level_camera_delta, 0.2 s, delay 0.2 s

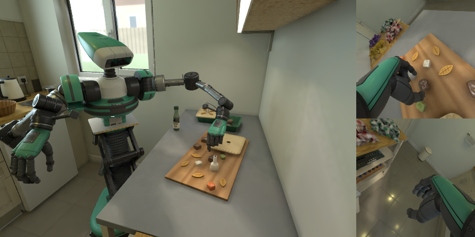R -424 364 461, 0 100 0, -10 0 -99, 40, tips 15 19 124, 21 74 125, 4 74 126, -12 75 122, -27 77 109. L 167 451 778, 0 100 1, 53 0 85, 29, tips 15 -16 124, 15 -78 125, 6 -44 74, -10 -40 66, -21 -39 59. Base. Camera 540, 0 36 93, 100 0 0

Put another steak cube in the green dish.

R500500501500500500501t500499500i500500501m500500500r500500500l500500500 L498499497499500500501t500500500m500500500r500500499l501500500 B500500500
